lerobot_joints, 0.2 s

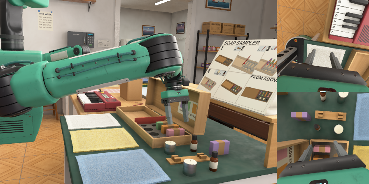R joints 108 22 -109 85 -84 92 -41, 653 -138 104, 6 -29 -96, -98 -19 -1, 74. L joints 112 90 -92 137 105 -103 -42, 346 393 144, 0 0 -100, 100 -1 0, 51. Torso joints 454. Base. Camera 153 -957 379, 36 92 -17, 93 -36 5
{"right_j1.pos": 108.1, "right_j2.pos": 22.0, "right_j3.pos": -109.1, "right_j4.pos": 85.3, "right_j5.pos": -83.8, "right_j6.pos": 92.1, "right_j7.pos": -41.4, "right_grip.pos": 68, "left_j1.pos": 111.9, "left_j2.pos": 89.6, "left_j3.pos": -91.6, "left_j4.pos": 136.7, "left_j5.pos": 104.9, "left_j6.pos": -103.3, "left_j7.pos": -41.9, "left_grip.pos": 46, "t1.pos": 454.0, "forward.pos": 0.0, "left.pos": 0.0, "turn_left.pos": 0.0}

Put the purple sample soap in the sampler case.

{"right_j1.pos": 109.0, "right_j2.pos": 25.6, "right_j3.pos": -109.0, "right_j4.pos": 89.2, "right_j5.pos": -86.0, "right_j6.pos": 90.6, "right_j7.pos": -49.8, "right_grip.pos": 68, "left_j1.pos": 111.9, "left_j2.pos": 89.6, "left_j3.pos": -91.6, "left_j4.pos": 136.7, "left_j5.pos": 104.9, "left_j6.pos": -103.3, "left_j7.pos": -41.9, "left_grip.pos": 46, "t1.pos": 454.0, "forward.pos": -0.1, "left.pos": 0.0, "turn_left.pos": 0.0}
